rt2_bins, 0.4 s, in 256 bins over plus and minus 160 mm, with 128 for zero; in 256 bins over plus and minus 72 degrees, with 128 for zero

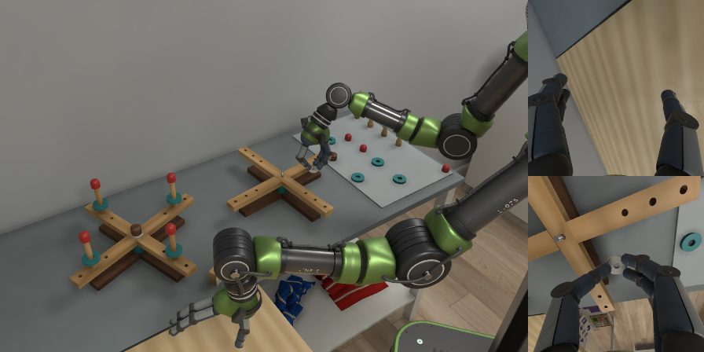R 599 -201 118, -1 0 -100, -73 -69 1, 14, tips 0 -15 143, 12 16 146, -12 17 146. L 673 472 151, 49 21 -85, -78 -33 -53, 126, tips 0 75 145, 12 -74 147, -12 -74 147. Base. Camera 398 1017 1033, 22 -76 -62, -96 -29 1

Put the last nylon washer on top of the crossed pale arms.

0 174 141 126 128 128 128 255 128 128 128 128 128 128 128 128 128 128 128 128 128 128 128 0 128 128 128 128 128 128 128 128 128 128 128 128
